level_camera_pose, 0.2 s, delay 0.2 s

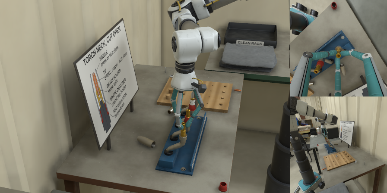R 110 702 1080, 0 100 0, -99 0 -11, 9, tips 0 -12 199, 7 7 198, -11 3 198. Base. Camera 869, -1 48 88, 100 2 0
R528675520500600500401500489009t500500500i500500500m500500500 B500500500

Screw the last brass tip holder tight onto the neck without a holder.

R527675520500600500401500489000t500511496i486484493m518496494
